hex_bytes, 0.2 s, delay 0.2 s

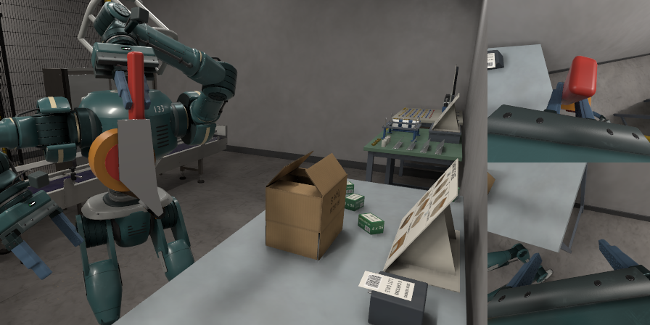R -348 350 626, 57 82 -3, -4 0 -100, 110. L -192 64 660, 35 70 -62, -84 -6 -54, 22. Base. Camera 577, 0 26 97, 100 0 0

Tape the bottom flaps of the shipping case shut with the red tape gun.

800800800800800800000800800800800800800FFF801804806
